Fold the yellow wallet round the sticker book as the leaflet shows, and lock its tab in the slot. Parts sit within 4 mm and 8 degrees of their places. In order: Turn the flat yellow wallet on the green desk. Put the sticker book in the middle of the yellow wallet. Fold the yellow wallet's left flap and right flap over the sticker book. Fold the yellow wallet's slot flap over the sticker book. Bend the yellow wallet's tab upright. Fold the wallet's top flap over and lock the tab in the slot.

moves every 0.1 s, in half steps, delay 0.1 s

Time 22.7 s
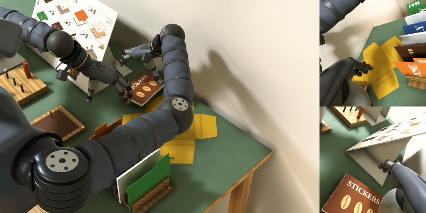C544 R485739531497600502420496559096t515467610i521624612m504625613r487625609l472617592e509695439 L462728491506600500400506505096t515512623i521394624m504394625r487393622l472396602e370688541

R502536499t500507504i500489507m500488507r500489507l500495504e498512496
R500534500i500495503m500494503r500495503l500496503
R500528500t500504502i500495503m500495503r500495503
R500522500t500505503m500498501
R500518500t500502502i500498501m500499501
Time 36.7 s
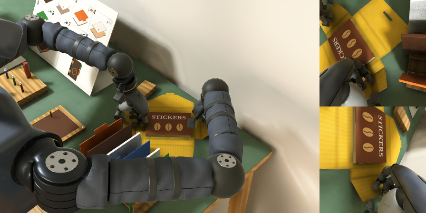C544 R541755487547588503439530573012t518528606i518565608m506544574r490540566l478539560e533693392 L474755491454589502411454504011t517472606i518435607m506457574r490460566l478461560e405695533

hold
Rt502506498 L503500501499500498500t501493498
R504502500501502513500 L496502502499502487500
R514502498501504528500 L486502502499502472500e446506521
R519506498501502537500t502505498 L482504503499502463500e430512524
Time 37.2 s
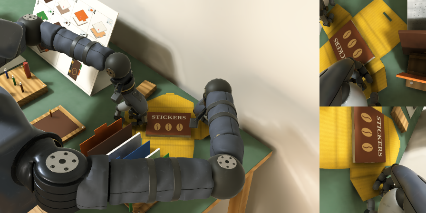C544 R542755486541591503437526574010t518530606i518565608m506544574r490540566l478539560e533693392 L473756492460592502409460505009t518470606i518435607m506457574r490460566l478461560e403695533

R518508501501500537500t501501499 L484508503499500461500t500498499e426516521
R513512499501500537500t499497501 L487512501497500462500t500504502e428526514
R509514500503502538500t498496502 L491514500497500462500t500506502
R506516499503502538500 L496514500497500462500
R502516499503500536500 L497514499497500462500
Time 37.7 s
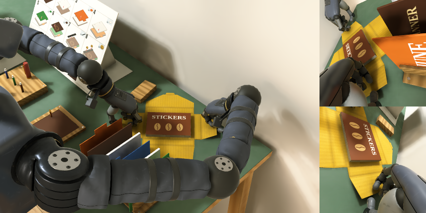C544 R544758486508600504433502574010t518530606i518565608m506544574r490540566l478539560e531699396 L471758492494600500400494505008t518469606i518435607m506457574r490460566l478461560e384700538

R498510501503500532500 L500508500497500468500
R494506501502500525500 L504502498498500475500
R494500501500500515500 L506500499500500485500
R494500501 L506500499
R496494500 L506494499
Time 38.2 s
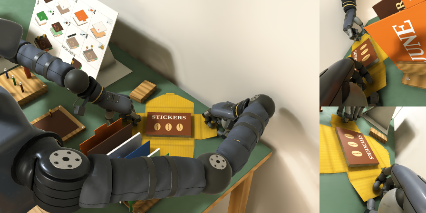C544 R543760487485599505434486574011t517529606i518565608m506544574r490540566l478539560e528704402 L473760492516599499402517506010t518471606i518435607m506457574r490460566l478461560e373708537

R496490500499500498500 L506488499t499500500
R492482501499500487500t501500500 L509482500500500511500
R487474501498500475500 L513476499502500525500t499499500
R480470500499500472500 L519472498502500530500
R477470501500500474500 L523472499501500528500
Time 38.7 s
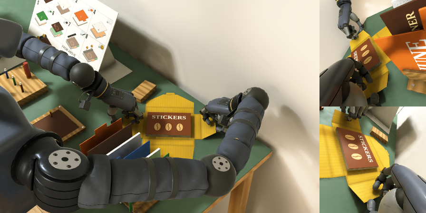C544 R541755487497600504433495574011t517528607i518565608m506544574r490540566l478539560e530701399 L474756492506600499400506506011t517472606i518435607m506457574r490460566l478461560e378704538

R475474502500500480500 L523472499502500519500e555458500
R475476502499500487500e508476483 L523474499501500513500e544468496
R485490500503500492500 L514490498506500504500
R496504500508500494500 L504504498514502496500
R497510499513500499500t501501499 L502510499518502490500
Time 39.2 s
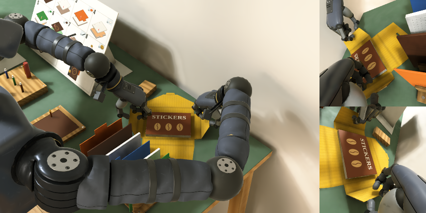C544 R537750487511599506433503574011t517528607i518565608m506544574r490540566l478539560e532696393 L479751492494600503400494505011t517472607i518435607m506457574r490460566l478461560e390696537

R491506500514500503500 L510504498515500485500t500498500
R491504500510500502500 L510500498510500487500
hold
hold
hold
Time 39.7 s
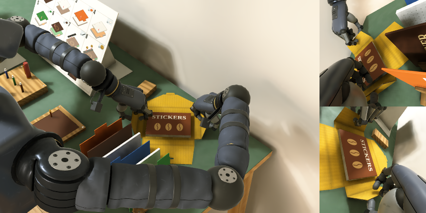C544 R535751487510599513433497574011t518529606i518565608m506544574r490540566l478539560e532698388 L481751492503599512400502506009t517470607i518435607m506457574r490460566l478461560e391698537

R506508499507500506500 L493512505497500499500
R513518499514500511500t500500501 L488524512495500498500
R513524499 L487528525496500502500t501500499
R509520500503500503500 L493524538499500507500
R505512502 L497516543500500509500t500501500
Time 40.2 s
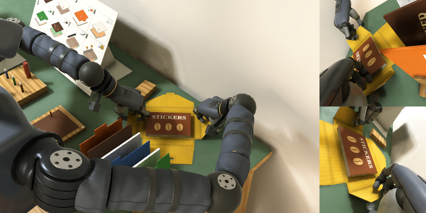C544 R537755487505598519433489574011t518529607i518565608m506544574r490540566l478539560e531702387 L478756495502599510400502506009t518470606i518435607m506457574r490460566l478461560e387700537

R502506499 L502504540500500511500
R491490500 L511488526502500514500
R482474499 L521474508502500521500
R477468501 L525470498501500523500e561458491
R472470501t499500499 L527474497501500523500
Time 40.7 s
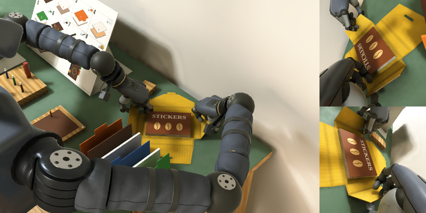C544 R535753487505598520433489574011t518529607i518565608m506544574r490540566l478539560e531702387 L481754502488599510401487506010t517471607i518435607m506457574r490460566l478461560e390696537

R468476503 L530478498502500521500
R468480503e504484494 L530482498502500519500
R480488500t500501500 L519490498
R493494499 L508496499
L500500500500500500500
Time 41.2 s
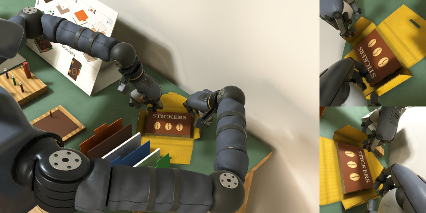C544 R529748488505598520433489574011t517529606i518565608m506544574r490540566l478539560e532698385 L486750502473596512404473506010t517471607i518435607m506457574r490460566l478461560e404689534

hold
L500500500
Rt501498500i500502500 L500500500t500502499i500498500
R504506500501486502500 L493504499498504490500
R509510500502470504500t500497500i499503500 L486508497494506481500t499504499i499497500
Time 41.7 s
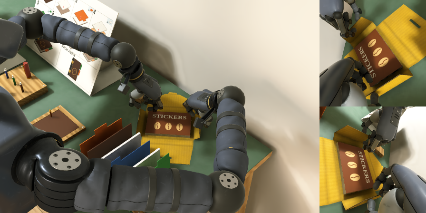C544 R529748488504598520432488573012t517528606i518566608m506544574r490540566l478539560e532698385 L486750502474596512404473506012t517472606i518434607m506457574r490460566l478461560e404689533

R506510499502464504500t500496500i499503499 L484508498490508478500t499504500
R500506500501462502500t500496500 L489506496489508479500t499505500i499496500
R497504499500460500500t500494500i500503499 L496502491488508481500t500505500
R495502498502462499500t500495500i500503500 L500500485486510482500t500505500i500496500
R494502496501462497500t499495499i499504500 L500498485486510482500t500504500
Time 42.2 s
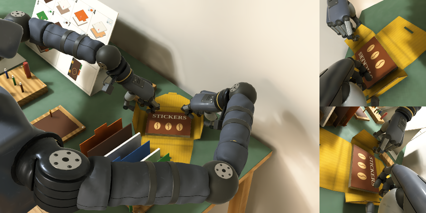C544 R529750488495598521412486546021t517521606i517571607m506544574r490540566l478539560e531701394 L485751500493600503401493515021t517479606i517429608m506457574r490460566l478461560e393694537

R493502494502462495500t499495499i499504500 L500498485487510484500i500497500
R493502494503462492500t499495499e496488530 L501500487488510488500t500500501
R492506492503462492500t499494500i500504500 L502502488490510491500t499500500i499498500
R494510492503462492500 L502506490491508493500t500500501
R492514492503464492500t499496499i500503500 L505512491491508495500
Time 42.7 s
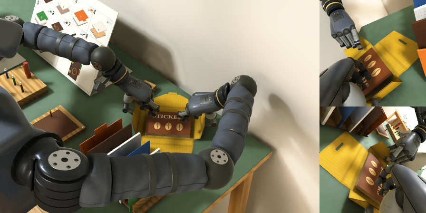C544 R527751486493597522401490512030t516515607i516576607m506544574r490540566l478539560e529700403 L485751496505600492403506524025t516482606i516425608m506457574r490460566l478461560e387699538

R492524492502470495500 L506524493495506498500i500499500
R491534495501478497500 L505536496
R494528496500488500500 L504528498500502500500t500500499
Rt500499498
Rt500500498
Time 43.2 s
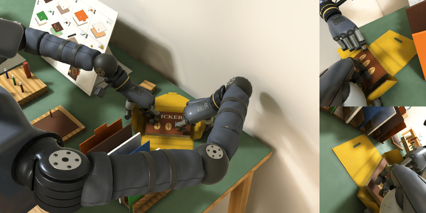C544 R526757485492597522401493491033t515513608i516578607m506544574r490540566l478539560e527702408 L487758494506599489404509528026t517482607i516424608m506457574r490460566l478461560e387703537

hold
R500500500
Rt501500498
hold
R498500501 L504500498500498500500
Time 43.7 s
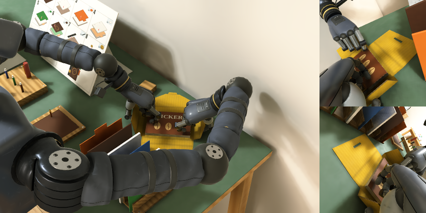C544 R526757484492597522401493491031t516515607i516578607m506544574r490540566l478539560e527702408 L486757494506599489404509528026t517482606i516424608m506457574r490460566l478461560e387703537

R494500502501498497500 L509500496
R491500504500496496500 L510500493500496500500
R491498504500492496500 L512498493501492502500
R491500504500492496500 L511498491500492504500
R490500507499492494500 L514498492500492504500e523490497
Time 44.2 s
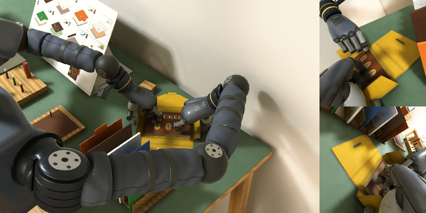C544 R525757485494597522401496487031t517515607i516578607m506544574r490540566l478539560e527702409 L488757493505599490403508524027t516483606i516424608m506457574r490460566l478461560e389703536

R486500508500492491500t498500498 L515500489501490508500e526490495
R483500507502492488500t497501498 L515502489502490510500t501498499
R485502506502492488500 L514504492502492510500
R490504507502494488500t497501498 L513504490501494513500t502498499
R493504505501496493500 L508504494501494508500
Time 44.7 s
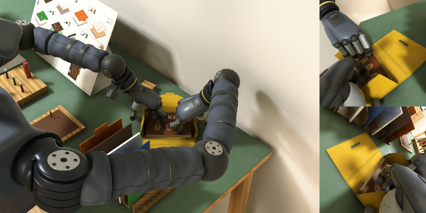C544 R522756486502597523402506481030t516516607i516578607m506544574r490540566l478539560e527700409 L491756492498600491401500516026t516482606i516424608m506457574r490460566l478461560e395701535

Lt501499500
R498502501500500500500 L499504498500500500500
hold
hold
Lt500500501
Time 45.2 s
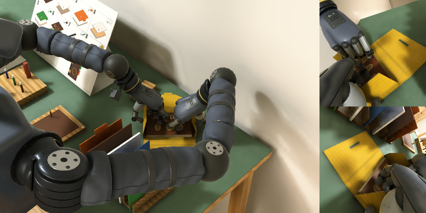C544 R522756487504597523402509481030t515516607i516578607m506544574r490540566l478539560e527700408 L492756491496600492401497514025t517481606i516424608m506457574r490460566l478461560e398700534

R501498502501500497500t499498499 L499500498500500504500t500501501
R503490501501502493500 L496492500502500510500
R504482500502504490500 L494484502501500513500
R502478499503504488500 L498478505499498513500
R497476499 L501476513496494511500
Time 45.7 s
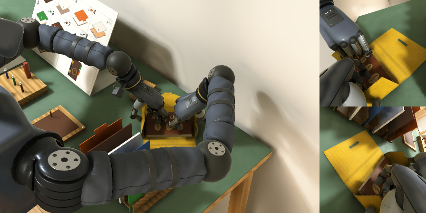C544 R523754487510597524403514483030t515516607i516578607m506544574r490540566l478539560e528699407 L491754491489599492401490514026t516482607i516424608m506457574r490460566l478461560e400698534

R500476500500500500500t501499499e504482500 L499476522492488501500
R499478498499498507500t501499500 L501478532491484493500
R493482499498498512500t501500500 L504484540490482487500
R484488498496496517500 L516488537490484487500
R475494498495496519500 L526494526490488487500
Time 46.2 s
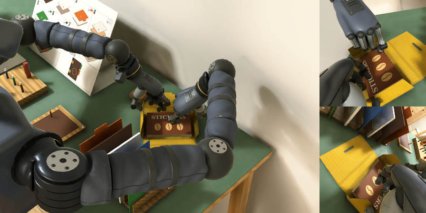C544 R521748486506597524402511482031t516516607i516578607m506544574r490540566l478539560e529696406 L492748499494598483400494502026t517482607i516424608m506457574r490460566l478461560e396697535

R471496499495496519500 L532498514492490486500
R474498500495496519500 L528502505494492487500
R476500500495494519500 L522504499496496491500
R480504500497496519500 L519506498499498492500t499500499
R487506499497496514500 L515506500499500494500
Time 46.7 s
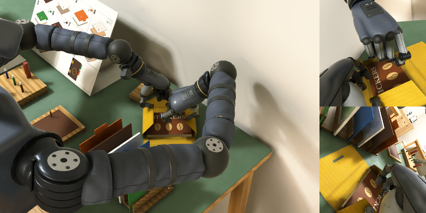C544 R514747486488597520403492477031t516516607i516578607m506544574r490540566l478539560e527699410 L499748501505597477400504496026t517482607i516424608m506457574r490460566l478461560e396700535

R493504499499498507500
hold
Lt501500500
hold
hold
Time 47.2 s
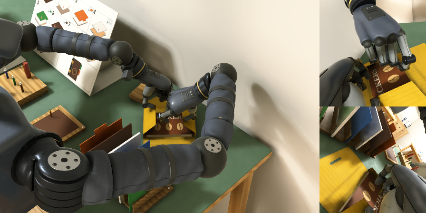C544 R512748486483597519404487476030t516516607i516578607m506544574r490540566l478539560e526700411 L501749501507597477400506496026t516482606i516424608m506457574r490460566l478461560e396701534

R494506501500502500500 L503502501
R487512501t501499500 L507504501501500502500
R489512500 L520502502498504512500e535482491
L529498503496510517500
L526498500497508503500
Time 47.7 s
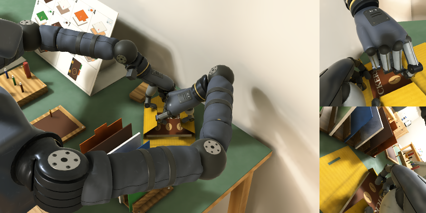C544 R510750486483597519403488477031t516515607i516578607m506544574r490540566l478539560e526701411 L504749502501597476400501498026t517482606i516424608m506457574r490460566l478461560e400700533

L512506497499504483500
L502512499500500474500
L501512502500500476500
Rt499500500 L504514500501500493500
L504516500500500511500
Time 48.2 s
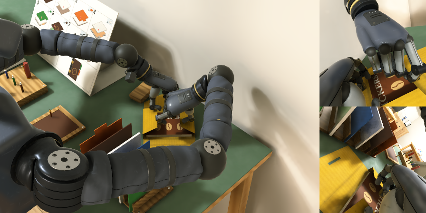C544 R510750486483597519403488477031t517515607i516578607m506544574r490540566l478539560e526702411 L507751501514596476401514501026t517481606i516424608m506457574r490460566l478461560e399703533

L502518499500500520500t500501501
R499500498498504501500t500503499i500496500 L500518500500500520500
R497496488494514502500t502512499i501488500 L500520500499500513500
R496494476492526501500 L500520500501500506500
R497496468490532502500t501508500i500496500e518498446 L499518498t499500500
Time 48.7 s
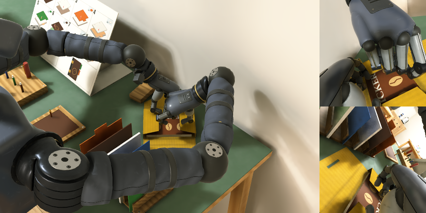C544 R510749485484597518402486484021t517522606i517571607m506544574r490540566l478539560e527702409 L507756501500597475400500501026t517482607i516425607m506457574r490460566l478461560e404703531

R499496468488534503500t500501499i500498499m500500499r500500499l501500499e517494443 L499514498
R499496468488534503500t499495500i500497500m499500500r500500499l501500500 L500510500
R499498468488534503500t500499500m499500500r500501500
R499500468488532503500t500502501m500500501r500500501 Lt499500500
R502502469488532503500m501500500
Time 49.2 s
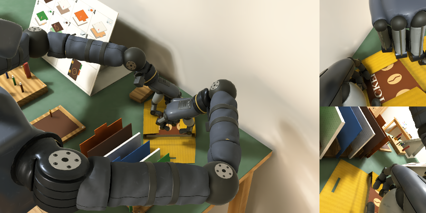C544 R510749475486598512403485517016t517524606i517566608m506543574r490540566l479539559e531701394 L507758501500597476400500501026t517482606i516425607m506457574r490460566l478461560e405704530

R502504469488532503500t500502499i500498499
R501504467487532501500t501507497i502492497m500500498r500500498l500501498
R502506464487532501500t501502500i500500501m499500500r500500499l500501500
R502508464487534501500t500503500i500498500m500500499l500500499 Lt498500500
R502512464487534501500t500498502i499504502m500500501r500500501l500499501e500486450
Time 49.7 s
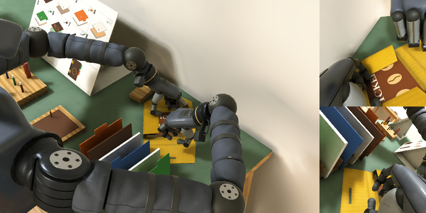C544 R510750466488599505413487547008t518530606i518562607m506543573r490540565l479540559e532700380 L507758501500597476400500501026t517482606i516425607m506457574r490460566l478461560e405704530

R502514464488532503500e498484451 Li499499501
R504516463488532503500t500499500l500500501
R502520464487532501500
R503536471487526501500
R503546481492520501500
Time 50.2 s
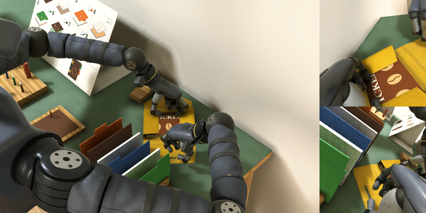C544 R511754456487599497431493572010t517529606i518565608m506543574r490540566l479539560e531697366 L507758501500597476400500501026t516482606i516425608m506457574r490460566l478461560e405704530

R503538492496510500500
R500522500
R499508503500500500500
hold
R500504500t500499501
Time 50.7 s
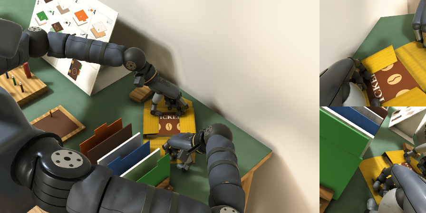C544 R511761455486599495436495577010t517529606i518564608m506543574r490540566l479539560e530699364 L507758501500597476400500501026t516482606i516425608m506457574r490460566l478461560e405704530

hold
R501504502i499501500
R501502508
R502502514 L500508500
R500502515 Li500499500
R501500513
R501496508496500500500
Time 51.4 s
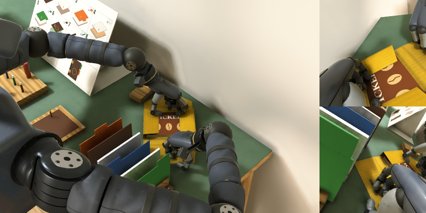C544 R511761457486599495436495577011t518529606i517565608m506543574r490540566l479539560e531699366 L507758501500597476400500501026t516482606i516425608m506457574r490460566l478461560e405704530

R502490506489500500500t499500501 Lt500500501
R501484508483500501500
R500482509478500501500t498501500
R500482509476498500500t499501499
R501480508473498499500t500500499
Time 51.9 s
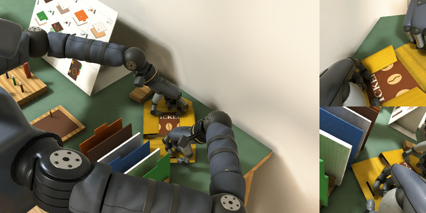C544 R511758458486598484436503577011t517528607i517565608m506543574r490540566l479539560e532698372 L507758501500597476400500501026t516482606i516424608m506457574r490460566l478461560e405704530

R502480510471500499500
R500480511470500500500
R501482513470500500500e502480556
R501484513471500499500
R500484515471500499500
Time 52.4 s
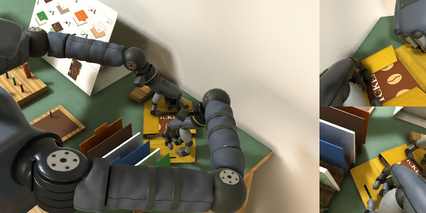C544 R511752459486590459436523573011t517529606i517565608m506543574r490540566l479539560e533694386 L507758501500597476400500501026t516482606i516424608m506457574r490460566l478461560e405704530

R499484513474500500500 Li499500500
R500490509483500501500
hold
hold
R503500501
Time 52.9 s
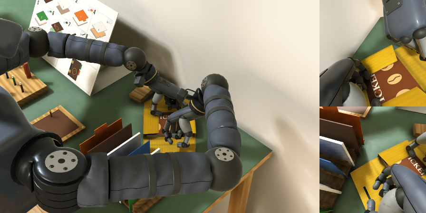C544 R511749461486581443436536568011t517529606i517565608m506543574r490540566l479539560e532692396 L507758501500597476400500501026t516482606i516424608m506457574r490460566l478461560e405704530

hold
R500502500502500499500
R500508489515500500500
R501516478529500501500 Lt499500500
R503520472538500501500
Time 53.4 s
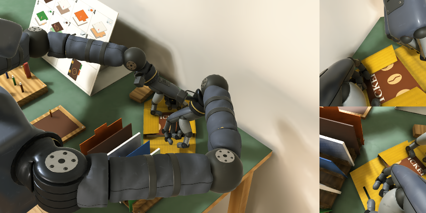C544 R511749461486584447436533569011t517529606i517565608m506543574r490540566l479539560e533693393 L507758501500597476400500501026t517482606i516424608m506457574r490460566l478461560e405704530

R501520478538500501500
R500516485530500500500
R500514489524500500500
R500512491522502501500
R503512492522502501500
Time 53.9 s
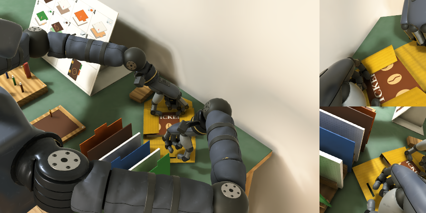C544 R511754456486595474435511576011t517529606i517565608m506543574r490540566l479539560e533696375 L507758501500597476400500501026t516482606i516424607m506457574r490460566l478461560e405704530

R502516490527500501500
R500520491533500501500
R500520496538502501500
R501516502533502501500
R501510508520500502500
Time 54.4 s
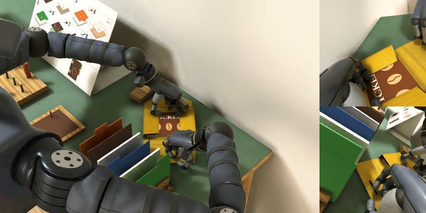C544 R511759455485599501436490576011t517529606i517565608m506543574r490540566l479539560e530699362 L507758501500597476400500501026t516482606i516424607m506457574r490460566l478461560e405704530

R500502511
R500494509
R499486507e504488505
R500468509496500500500
R500452515493500499500t500501500
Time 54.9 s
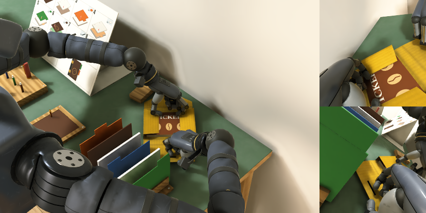C544 R511758458484598510436482575011t517528607i517565608m506543574r490540566l479539560e529700360 L507758501500597476400500501026t516482606i516424607m506457574r490460566l478461560e405704530

R500448524493500499500
R500450530494500501500
R502456534 Lt499499501
R502462534t499502499
R501480528504500498500
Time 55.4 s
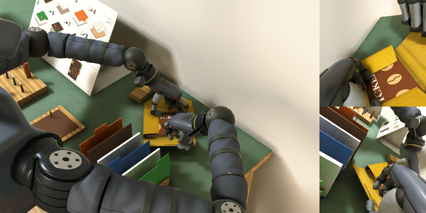C544 R511746463485599505436486576012t518528607i517565608m506543574r490540566l479539560e531696366 L507758501500597476400500501026t516482606i516424607m506457574r490460566l478461560e405704530

R501498522506502498500t499503499
R501508522 Li500501500
R500512524502500499500 Lt500500501
R499510518
hold
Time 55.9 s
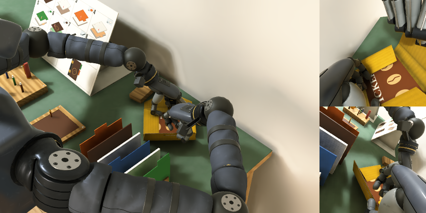C544 R511744470486599508437485576010t517530606i517565608m506543574r490540566l479539560e532696371 L507758501500597476400500501026t516482607i516425608m506457574r490460566l478461560e405704530

hold
hold
Rt499500500 Li500499500
R501500502
R503500503t500499500
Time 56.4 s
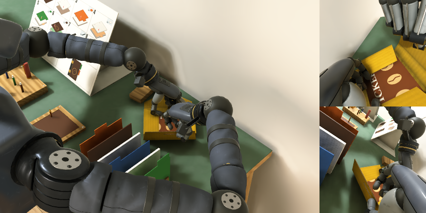C544 R511744470486599508437485576010t517530606i517565608m506543574r490540566l479539560e532697372 L507758501500597476400500501026t516482607i516425608m506457574r490460566l478461560e405704530

hold
hold
hold
R501494523
R503488547503498501500
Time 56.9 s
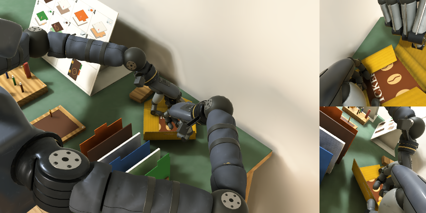C544 R511744470486599508437485576011t517529606i517565608m506543574r490540566l479539560e532697372 L507758501500597476400500501026t516482607i516425607m506457574r490460566l478461560e405704530

R506488559504498500500e504498549 Li499500500
R512490558504500500500e502498549
R523494553509502500500e499506538 Lt500501500
R530500550516502502500e496516530
R531510547518502507500e492526523
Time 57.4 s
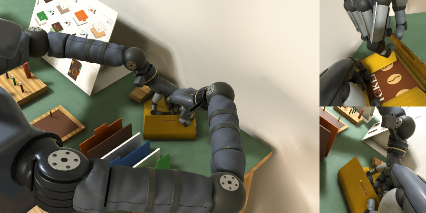C544 R513741484486598512436481575011t518529606i517565608m506543574r490540566l479539560e533697384 L507758501500597476400500501026t516482606i516425607m506457574r490460566l478461560e405704530

R527516543521500513500t499498501i500502500e490536526
R520520526520500515500t499497501e490536511
R511522510518500516500t499494502i500504500
R504522498515500513500t499495501 Li499499501
R500522491510500509500t499494501i499503500
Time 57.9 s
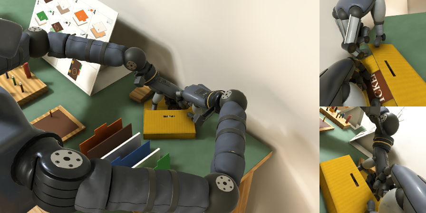C544 R519744493475592529440462570014t517526607i517568608m506543574r490540566l479539560e530705388 L507758501500597476400500501026t516482606i516425607m506457574r490460566l478461560e405704530

R501520487503502501500t499494500i499503500
R500518485496500495500t499494499i499504500
R499516483487500490500t500494499
R499518477483500486500 Lt499500501
R502520464479500483500t501497500
